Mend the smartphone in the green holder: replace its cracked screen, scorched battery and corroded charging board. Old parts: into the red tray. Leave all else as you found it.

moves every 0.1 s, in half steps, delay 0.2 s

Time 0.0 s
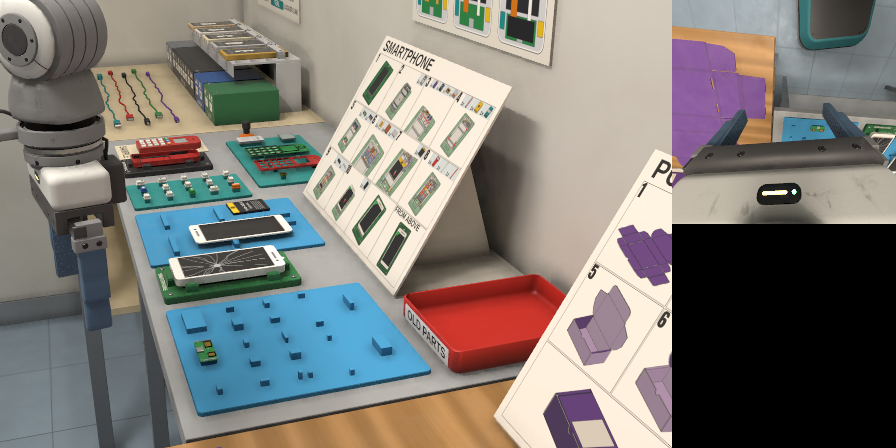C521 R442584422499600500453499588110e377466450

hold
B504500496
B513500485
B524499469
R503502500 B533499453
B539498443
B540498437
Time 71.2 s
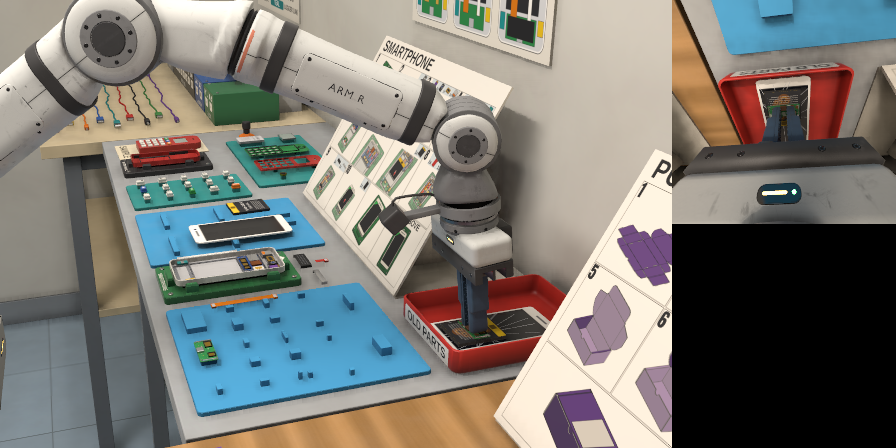C521 R539619471510599503468500595009e444532472

hold
hold
R498478499
R493458499
R470450495
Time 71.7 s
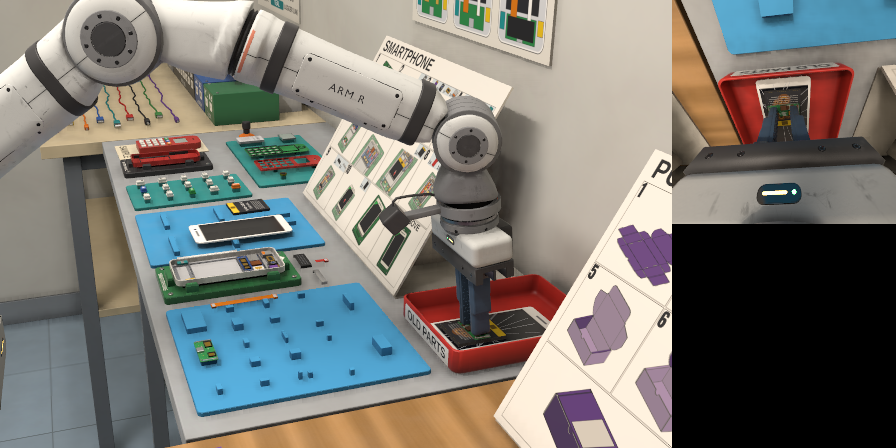C521 R539617471510599503468500595017e444532472

R442454490
R418464485
R404476484
R398486484
R398490484
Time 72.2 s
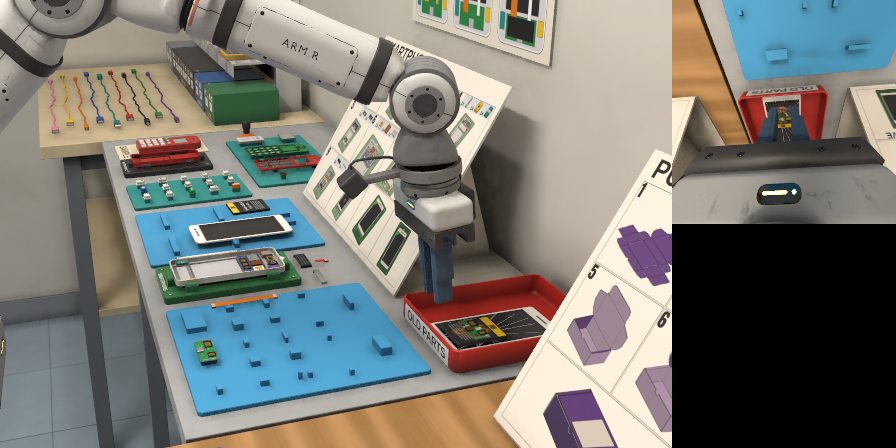C521 R522607468510599503469500595017e429517471

R398494484
R399496482
R398498484
R398500484
R396504483500500500500
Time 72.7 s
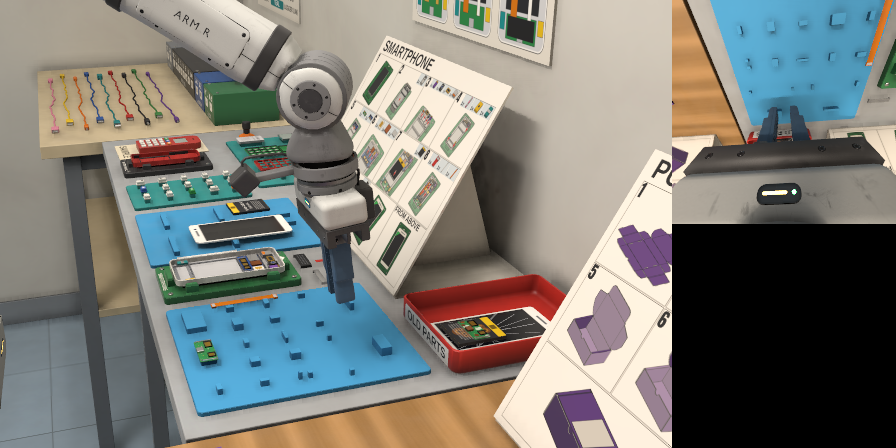C521 R494605464510599503468500595017e406503470

R399508482
R405510485
R417514487
R433520490
R450524491
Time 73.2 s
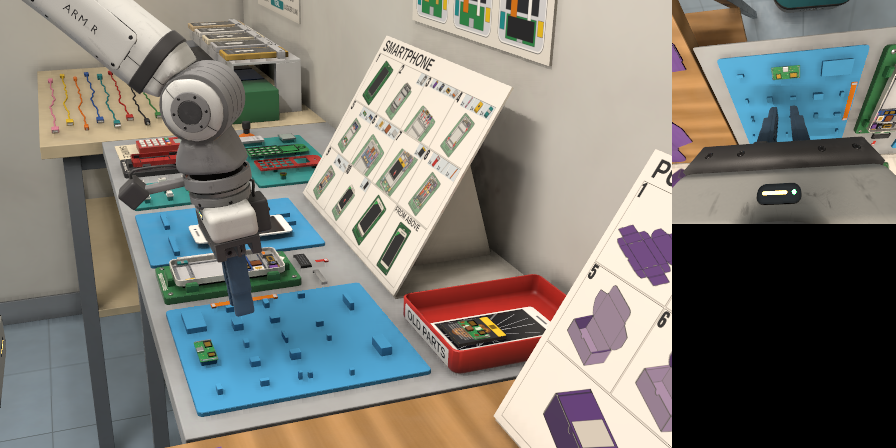C521 R468607460511599504468500595017e386496470

R471526494
R490522497
R498514499
hold
hold
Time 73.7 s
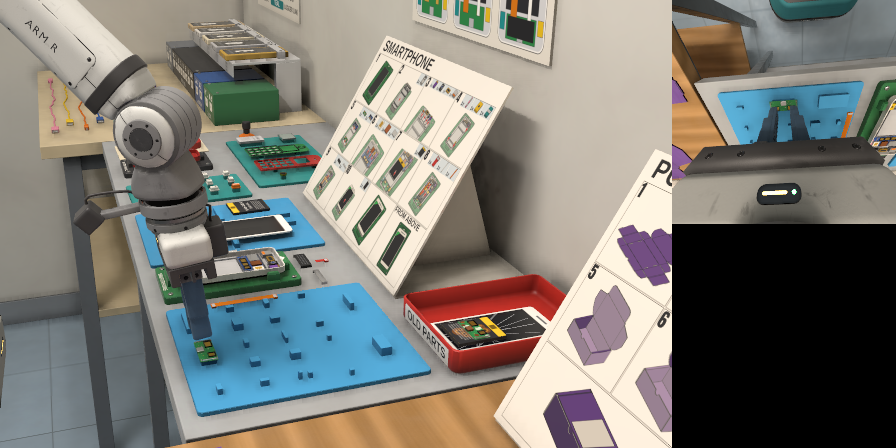C521 R461613459510599503468500595017e384496470

hold
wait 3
R506510502
R510518503500502500500
R509520502
R504518501
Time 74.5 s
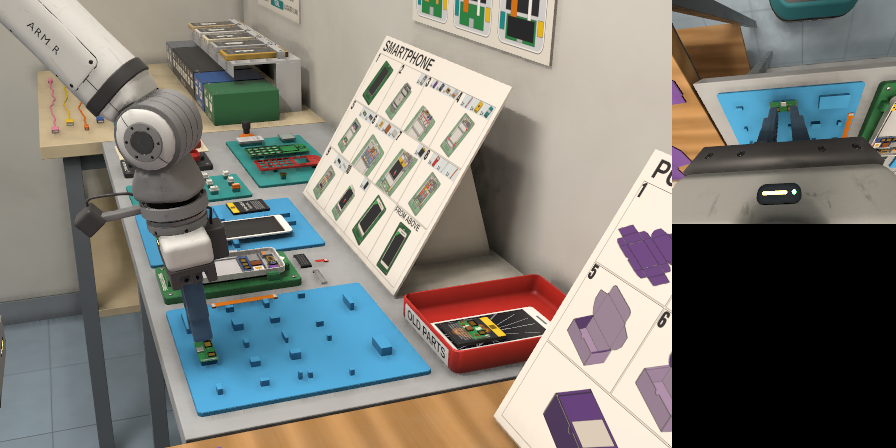C521 R462615459510599503469500595017e386496470

R500514500
R500508500
hold
R500500500
R500500500500500500495
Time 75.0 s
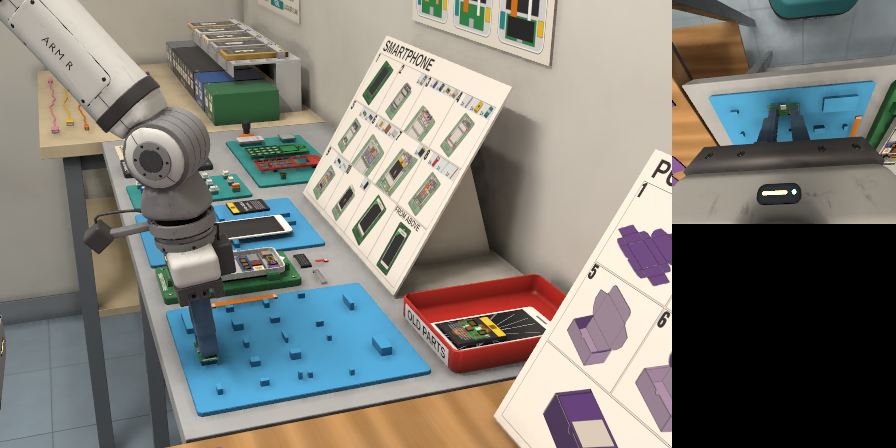C521 R463618459510599503469500595017e389497469

hold
hold
R500500500500500500495
R500500500500500500497
R500500500500500500497
hold
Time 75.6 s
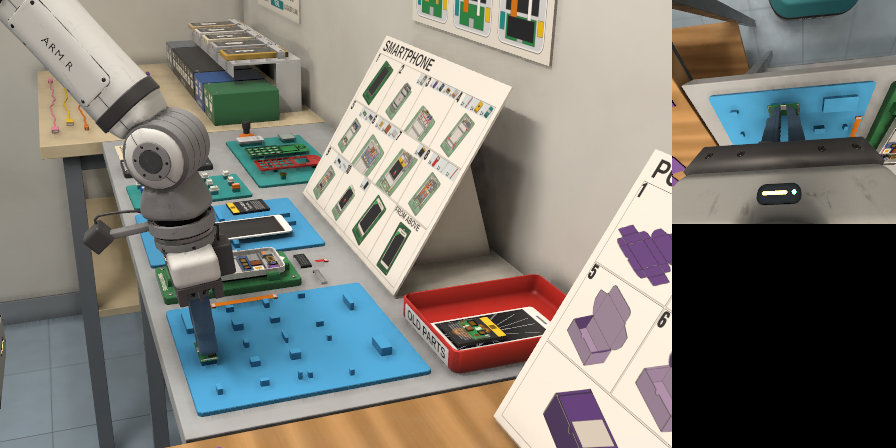C521 R463618459510599503469500595009e389497469

hold
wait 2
R500484500
R498466506
R490460531
R482462561
